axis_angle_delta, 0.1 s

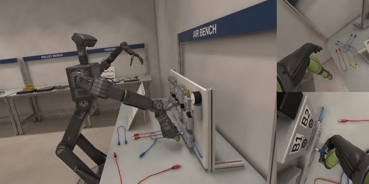R 590 -402 66, 52 50 -69, 0 -81 -59, 2, tips 17 34 107, 18 56 109, 7 45 63, -10 43 56, -22 42 51. L 405 448 412, -1 -1 -100, -100 1 1, 96, tips 15 12 123, 21 -106 124, 4 -106 125, -13 -107 122, -28 -104 102. Base. Camera 398 -1228 554, 0 97 -25, 99 -2 -11

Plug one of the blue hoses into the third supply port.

right position: -0.2 0.0 0.0; gripper: 0.0; thumb: 0.0 0.7 -0.4; index: 0.2 -1.0 -0.7; middle: 0.0 0.0 0.0; ring: 0.0 0.0 0.0; little: 0.0 0.0 0.0
left position: 0.0 0.0 0.0
base: 0.0 0.0 0.0
